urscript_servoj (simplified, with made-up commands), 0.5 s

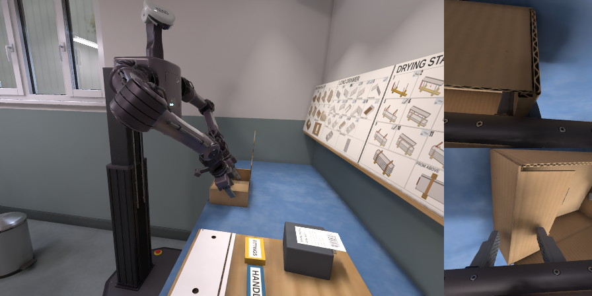R joints 69 55 -111 119 -19 -24 123, 405 -60 74, 34 50 -80, -20 86 46, 54. L joints 37 67 -91 119 -1 -52 91, 410 224 25, 58 0 -82, 0 100 0, 9. Torso joints 778. Base. Camera 496 -876 437, -16 96 -22, 98 17 3
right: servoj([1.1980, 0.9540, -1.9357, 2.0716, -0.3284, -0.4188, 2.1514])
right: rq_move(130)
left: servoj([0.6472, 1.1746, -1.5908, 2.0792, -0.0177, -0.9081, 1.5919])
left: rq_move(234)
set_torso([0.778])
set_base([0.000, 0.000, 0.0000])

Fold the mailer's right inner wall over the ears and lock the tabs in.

right: servoj([1.2017, 0.8073, -1.9029, 2.0696, -0.5335, -0.7069, 2.3415])
right: rq_move(139)
left: servoj([0.6461, 1.1702, -1.6009, 2.0703, 0.0118, -0.8986, 1.5715])
left: rq_move(255)
